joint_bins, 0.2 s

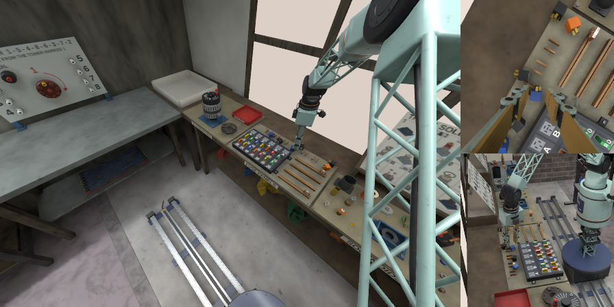R joints -34 50 84 -6 47 106, 786 472 56, 3 -7 -100, -93 -37 0, 41. Torso joints 155. Base. Camera 36 266 710, 47 48 -74, 71 -70 0

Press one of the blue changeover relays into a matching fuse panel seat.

128 129 128 128 128 129 60 128 128 128 128
